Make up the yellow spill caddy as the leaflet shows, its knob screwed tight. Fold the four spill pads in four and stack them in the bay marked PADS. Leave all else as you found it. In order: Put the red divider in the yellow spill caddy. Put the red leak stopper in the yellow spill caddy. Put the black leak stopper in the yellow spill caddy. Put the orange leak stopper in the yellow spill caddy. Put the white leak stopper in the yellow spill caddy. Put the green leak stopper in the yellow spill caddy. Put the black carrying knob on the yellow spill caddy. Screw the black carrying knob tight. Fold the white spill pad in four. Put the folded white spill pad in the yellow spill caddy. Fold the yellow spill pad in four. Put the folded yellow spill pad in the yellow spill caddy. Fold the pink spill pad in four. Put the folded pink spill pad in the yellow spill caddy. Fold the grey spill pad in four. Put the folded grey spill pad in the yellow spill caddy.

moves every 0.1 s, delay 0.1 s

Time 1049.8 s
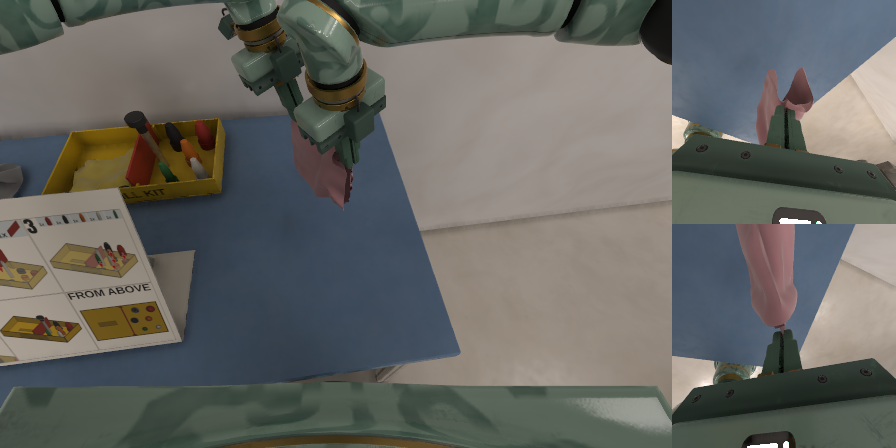C558 R504587339515598512575481563003e564521310 L483586364526597499576481562002e421525311 E500557

R509488522504487497500 L498488511504487497500
R509488522504488497500 L499488510504487497500
R509489522504488497500 L499488510504487497500
R508488522504487498500 L499488510504487497500
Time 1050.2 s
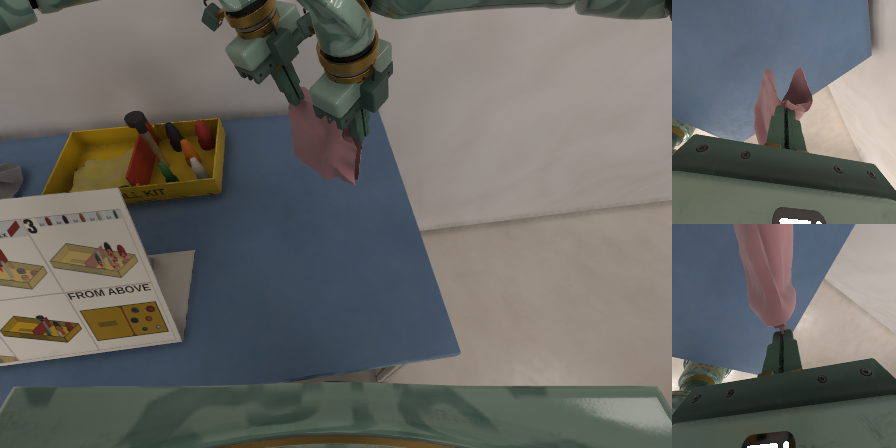C558 R508582348517597520561474575003e564516309 L483581368530595509560474575002e418522310 E500557

R509489522505487498500 L500488510504488497500
R509489523505488497500 L501489510505488497500
R508489523505488498500 L502489510505488498500e500488497
R507490523505488498500 L502489510505488498500e501488497
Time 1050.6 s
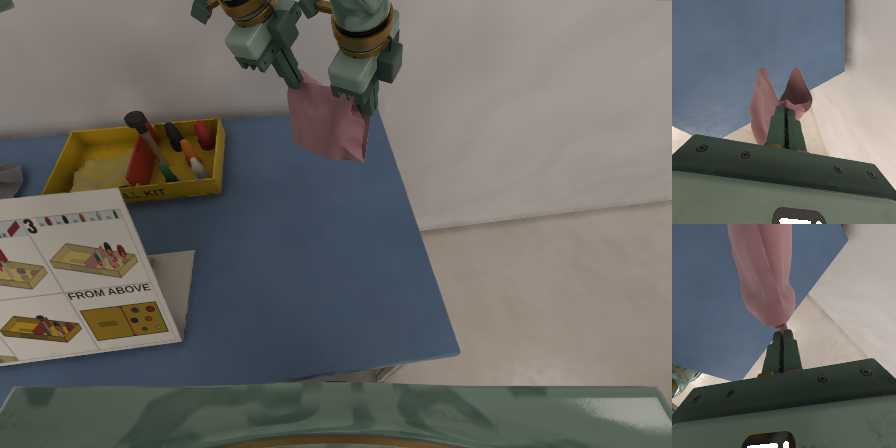C558 R512577359516594530544467583003e566514308 L483576373531593521544466583002e416519308 E500557

R508490523505488498500 L503489509505488498500e502490498
R508490522505488498500 L503490509505488498500e503490498
R507490522505489499500 L503490509505489498500e505488498
R506491521505489499500 L503490509505490499500e506489498
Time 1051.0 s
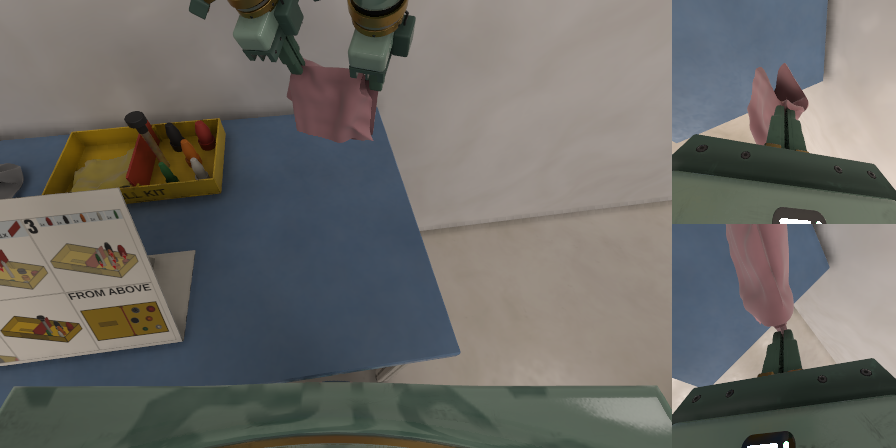C558 R515573369512591539528459587003e568513308 L484572378529590533527459587002e417515308 E500557

R506491520505490499500 L503490508505490499500
R506491520505490500500 L504491508504490499500
R506492519505491500500 L504492508504490499500
R505493518504491500500 L504492508505491500500
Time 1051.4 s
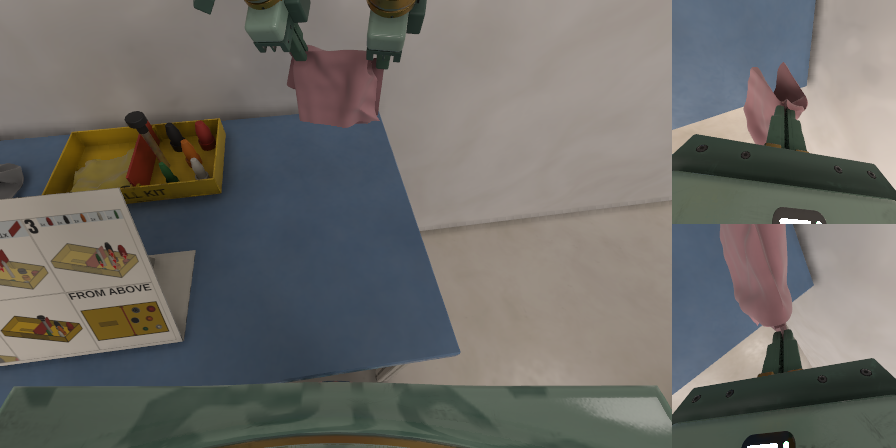C558 R518569378507588546513453587003e571513307 L485569381524587543513453587002e421510307 E500557

R504493517504492500500 L504492506504492500500
R504493516504492500500 L503493506504493500500
R504494514504493500500 L503494506504493500500
R502496508 L502496503
